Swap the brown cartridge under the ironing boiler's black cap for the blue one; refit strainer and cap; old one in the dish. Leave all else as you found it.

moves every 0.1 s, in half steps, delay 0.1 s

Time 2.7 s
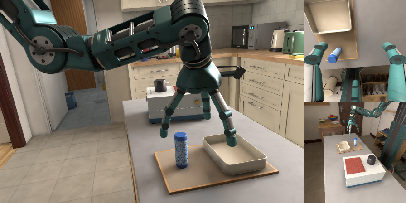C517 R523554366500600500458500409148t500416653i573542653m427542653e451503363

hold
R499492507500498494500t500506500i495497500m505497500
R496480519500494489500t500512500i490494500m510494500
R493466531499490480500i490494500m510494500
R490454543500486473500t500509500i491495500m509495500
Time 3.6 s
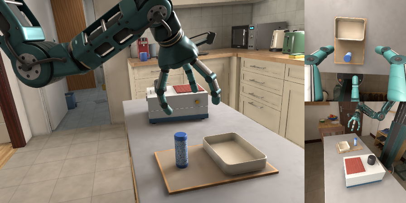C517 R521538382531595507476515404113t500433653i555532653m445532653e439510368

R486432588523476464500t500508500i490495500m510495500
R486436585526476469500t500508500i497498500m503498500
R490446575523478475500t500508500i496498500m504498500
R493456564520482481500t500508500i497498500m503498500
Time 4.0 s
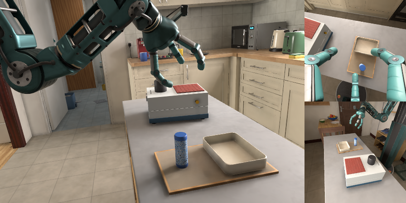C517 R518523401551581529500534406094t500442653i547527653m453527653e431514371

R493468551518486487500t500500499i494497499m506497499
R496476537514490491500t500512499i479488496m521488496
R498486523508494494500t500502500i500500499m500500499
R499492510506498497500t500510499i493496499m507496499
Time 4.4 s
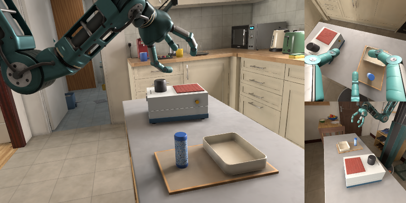C517 R517516411555572543512544411071t500450652i535520651m465520651e430514372

R499498504t500497500i510506501m490506501
Ri507504501m493504501
hold
hold
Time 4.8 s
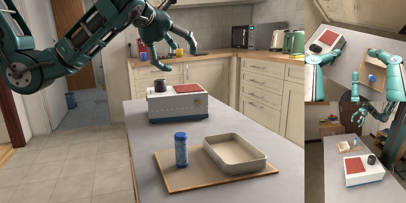C517 R517515412555571544513545412081t500450652i542524652m458524652e429514372

hold
B501500504
B504500515
B507500530
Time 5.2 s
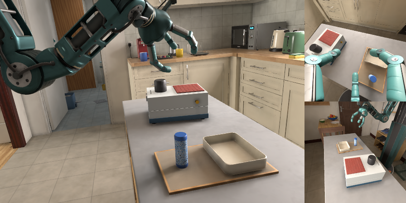C517 R517515413555571545513546412085t500449652i544525652m456525652e430514372

R503502503500498500500 B511500544
R502502504 B514501555
B516501565
B517501570
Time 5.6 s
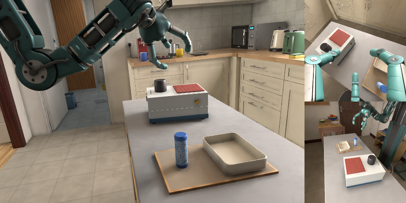C517 R514515433548570553526546415085t500449652i544525652m456525652e433514379

R499500501 B518501572
B518501573
R499500501 B517501570
B516501563
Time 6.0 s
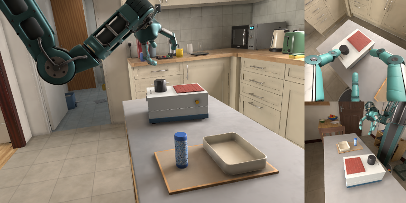C517 R504516463535571561544546423085t500449652i544525652m456525652e437514392

B513501553
B510501542
R500498497 B507500528
B504500513
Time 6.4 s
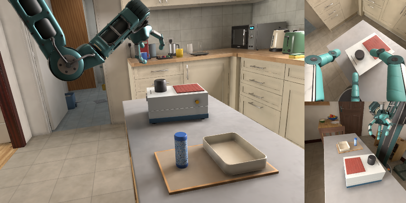C517 R494516482526571566555545430085t500449652i544525652m456525652e437514402

R503498494
hold
hold
hold
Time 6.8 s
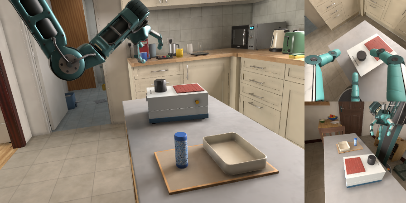C517 R493515482525571566556546431085t500449652i544525652m456525652e438514404

hold
hold
R500506500
R500518500e500518500
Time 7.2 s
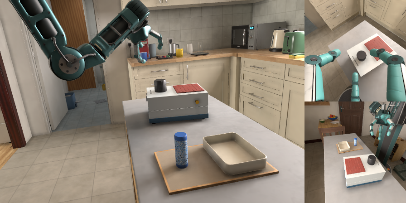C517 R493516482525571566556546431085t500449652i544525652m456525652e438514404

R500526500e501530501
R500522500e501526501
Re500510500
R500502500
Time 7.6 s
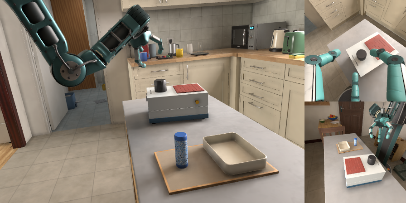C517 R493520482525571566556546431085t500449652i544525652m456525652e438519404

hold
hold
hold
R505504507490512507500t500504500i497498500m503498500
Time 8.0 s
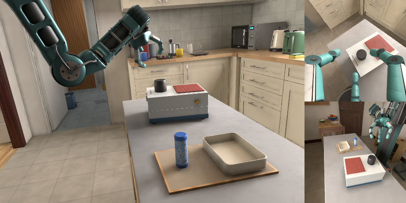C517 R493520482525571566556546431085t500449652i544525652m456525652e438519404

R510508512481524515500t500505500i496497500m504497500
R515512519471536522500t500505500
R518518525464546530500t500505500i496498500m504498500
R520522529459554533500t500501500i499500500m501500500
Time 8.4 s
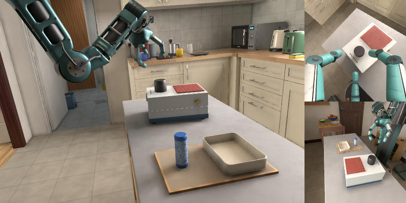C517 R496523485526584548534538414077t500454652i540523652m460523652e440517408

R522526529456558536500t500509499i488493498m512493498
R524530530453560536500t500502500i498499500m502499500
R525534529455558534500t500509499i490494498m510494498
R521538525460552531500t500498501i503502501m497502501
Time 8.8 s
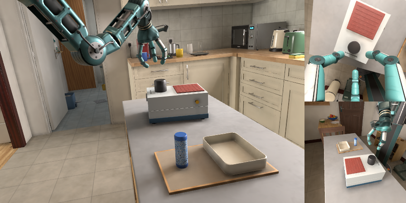C517 R500529490514599508487509401063t500459652i534520652m466520652e448508425

R519542520464546527500
R519548518468540522500
R516554515475530518500t500498500
R510558510482522513500
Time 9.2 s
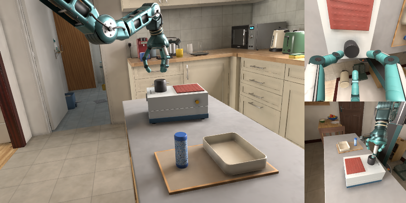C517 R504539494492598480457479412067t500458653i536521653m464521653e457493440

R504558504490514507500
R501556501497506503500
R500550500500502500500
R501542499
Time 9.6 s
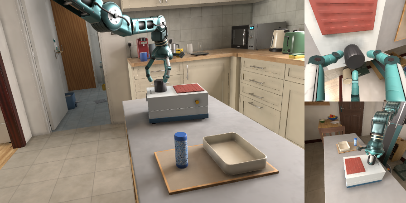C517 R504551495485595474451470418068t500458653i537521653m463521653e461483445

R499528499
R500514500
hold
hold
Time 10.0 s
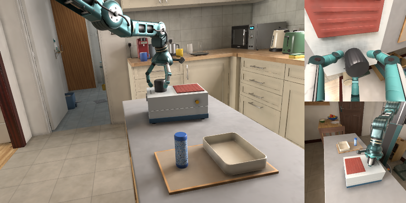C517 R504556495485596475451470418068t500458653i537521653m463521653e462482446

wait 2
Rt500506500i495497500m505497500
Rt500511500i490494500m510494500
Rt500505499i494496499m506496499
Rt500516495i480489493m520489493
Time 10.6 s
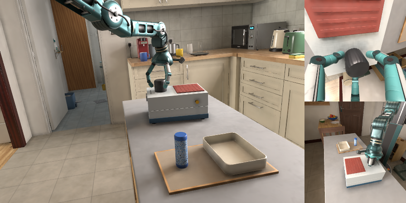C517 R504556495485596475451471418059t500462653i533519653m467519653e462482446

Rt500526489i468482483m532482483
Rt500534484i460477474m540477474
R500498500500490500500m539478475
R500496500500470500500t500531485i461478475
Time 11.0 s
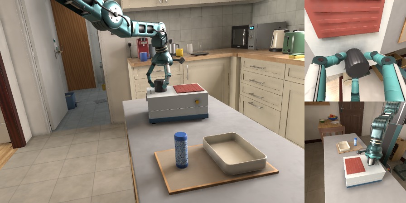C517 R504556495485596475451471418050t500467651i529517652m471517652e462482446

R497496500500442500500
R496496499500412500500t500531486
R496496499499392501500
R496496496499384501500
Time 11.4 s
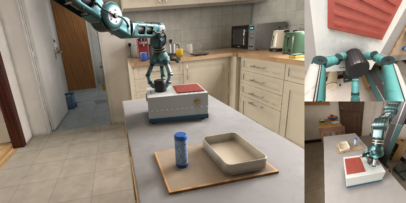C517 R504556495496596471487471405049t500467651i529517652m471517652e461483445

R496496496500384500500
R497496494500384500500
R497496494499384501500
R500496494497384500500
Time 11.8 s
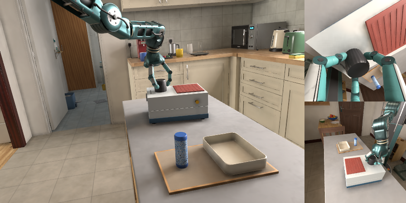C517 R504556495520596479563471428049t500467651i529517652m471517652e461484445

R500494494499384499500
R501494493500384500500
R503494494500384500500
R504494496499386499500
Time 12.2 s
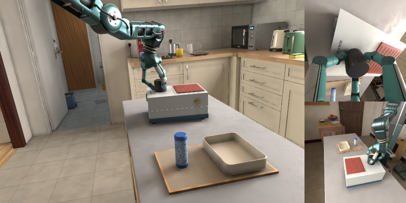C517 R504556494529596501596471502049t500467651i529517652m471516652e461485445

R504494496500386497500
R506494497500384497500
R507494498500384497500
R506494500501384499500
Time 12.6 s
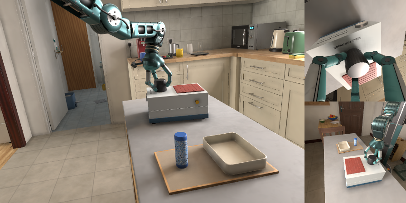C517 R504556494518596523561471574049t500467651i529517652m472516652e461485445

R506494500501384499500
R506494503501384499500
R506494503501386499500
R504494504501386499500
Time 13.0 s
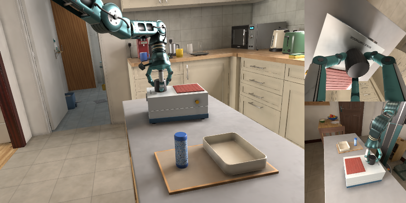C517 R504556494495596529484471594049t500467651i529517652m472516652e462484445

R504494504501384499500
R503494506501384499500
R502494504500386500500
R500492506501386501500
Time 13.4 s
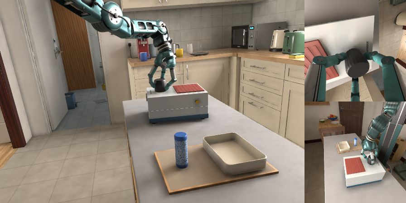C517 R505556494475596515418471549049t500467651i529517652m472516652e462483445

R499492504501386501500
R499492504503388500500
R497492503501402499500
R499492501500428500500
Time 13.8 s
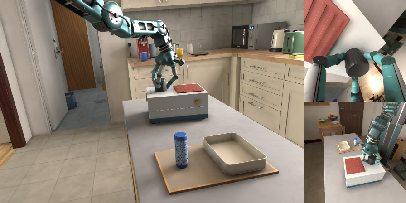C517 R505556495472596491409471471049t500467651i529517652m472516652e462483446

R500492500501456501500
R500494500501480501500
hold
hold
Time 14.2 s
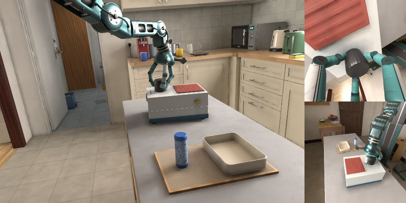C517 R505556495478596482426471439049t500467651i529517652m471516652e461484445

Rt500523491i469482483m531483483
Rt500508497i489493496m511494496
Rt500499500i500500501m500500501
Rt500499500i501500500m499501500
Rt500499500i501501500m499501500
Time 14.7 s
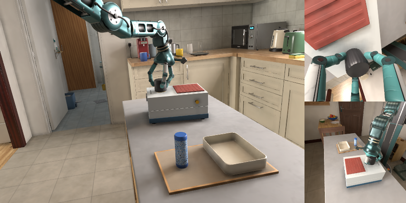C517 R505555495478596482426471439052t500466651i530517652m470517652e462483445

Rt500498500i501501499m499501499
Rt500497500i501501499m499501499
Rt500498500
Rt500500499
Rt500499500i501501500m498501500
R499500499500504500500t500498501m498501501
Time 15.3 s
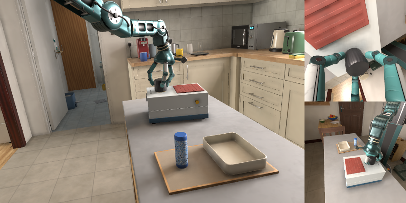C517 R505555495478596482426471439058t500463651i532519652m468519652e462483445

R500504497500524500500i502501501
R500508497499548501500t500498501
R501506496499578501500
R501502496500600500500
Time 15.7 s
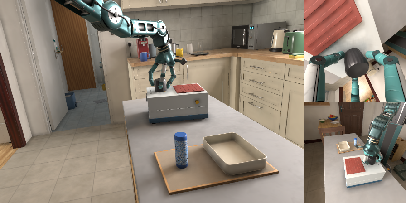C517 R504556494473595488413470460062t500461652i534520653m466520653e462483446

R501500496500612500500
R498500496500614500500
R498500496499614499500
R497500497499614499500
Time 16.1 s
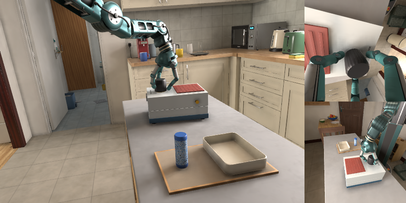C517 R504556494473595512412470537062t500461652i534520653m466520653e462483445

R496498499500614500500
R496500499500612500500
R497500497500612500500
R497498500500614500500
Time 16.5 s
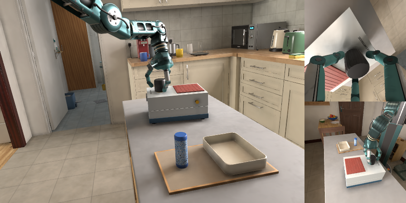C517 R504556494491596528469471590062t500461652i534520653m466520653e461484445

R497498500500614503500
R496500502500612503500
R497500500500614500500
R497500503500614500500
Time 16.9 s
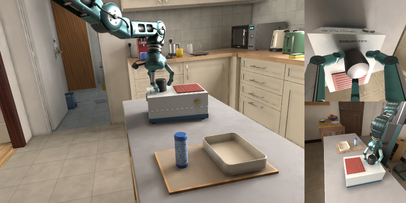C517 R504556494515596526547471583062t500461652i534520653m466520653e461484445

R497500503500614500500
R500498503500614500500
R500500503500614500500
R500500503500614500500
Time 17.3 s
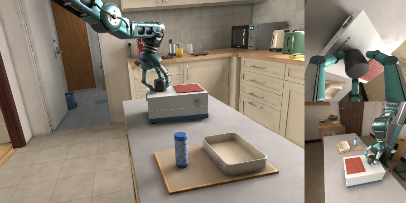C517 R504556494529595506594470519062t500461652i534520653m466520653e461484445

R501500501501612501500
R503500503501612501500
R503500503500614500500
R503500503500614500500
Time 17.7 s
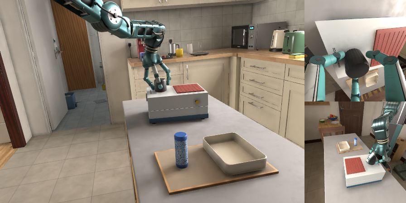C517 R504556495523596482576471442062t500461652i534520653m466520653e462483446

R504500501500614500500
R506500500500614500500
R504500501501612499500
R504500501501608499500
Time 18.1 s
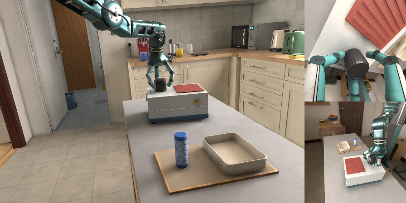C517 R504556494502595470507470405062t500461652i534520653m466520653e462482446

R503500500500588500500
R503500500500564500500
R500500500501536499500
hold
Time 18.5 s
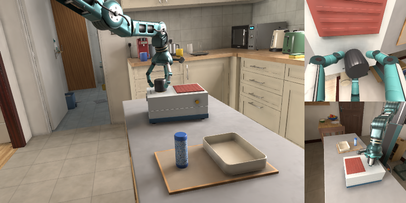C517 R505556495485596475453471417062t500461652i534520653m466520653e462482446

hold
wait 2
R500500500t500502500i497498500m503499500
Rt500504500i495497500m504497500
Rt500504500
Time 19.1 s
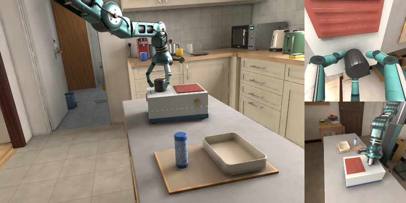C517 R504556495485596475451471418062t500461652i534520653m466519653e462483445

Rt500504500i495497500m504497500
Rt500500501i499499499m501499499
Rt500513497i483490494m517490494
Rt500525490i469482483m532482483
Rt500534483i459477473m541476473
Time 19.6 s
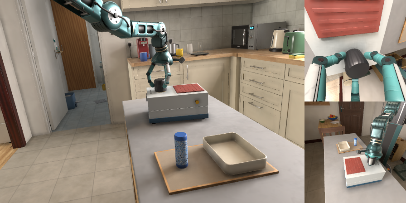C517 R504556495485596475451471418052t500465653i529517652m470517652e462483445

R500498500499496501500m540477474
R497498500499480501500t500531485
R497498500499458501500
R494496500499426501500
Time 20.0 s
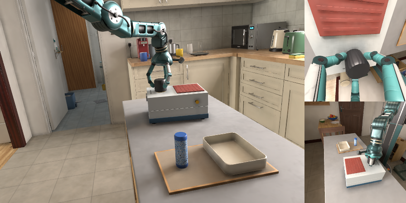C517 R504556495488596474460471413049t500467651i528516652m471517652e462483446

R493496499499402501500
R494496497499390501500
R494496497500386500500
R496496496500384500500
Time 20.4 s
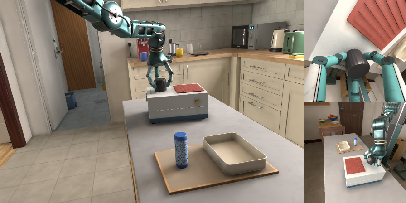C517 R504556495508596472528471409050t500467651i528516652m471517652e462482446

R497496494499384501500
R497496494499384501500
R498496493500384500500
R500496494499384499500
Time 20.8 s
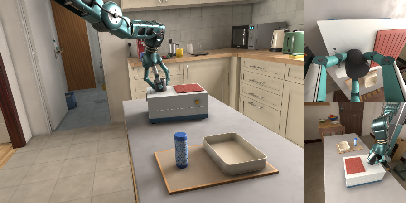C517 R504556495526596489588471462049t500467651i528516652m471517652e462483446

R501494493499386499500
R503494494500386500500
R504494496500386500500
R504494496500384500500
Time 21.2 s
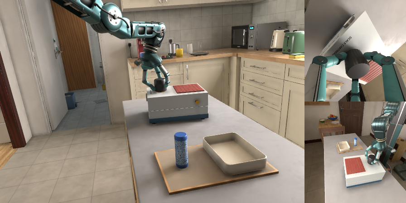C517 R504556494525596513586472542049t500467651i528516652m471517652e461484445

R506494497501384499500
R504494498501386499500
R506494500501384499500
R506494500501384499500
